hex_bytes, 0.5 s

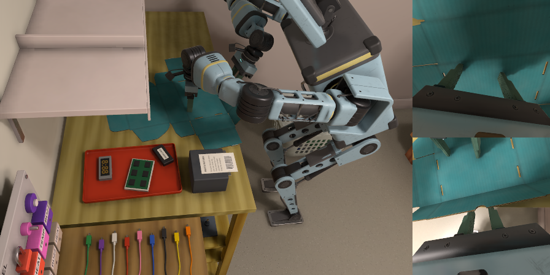R 174 885 1091, -46 87 -17, -34 0 94, 30. L 18 922 1008, -1 100 0, 0 0 100, 80. Base. Camera 936, 7 74 66, 100 -9 0

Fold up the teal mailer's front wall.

ABC826927A559AD7CABA280080080080080080045D800800800
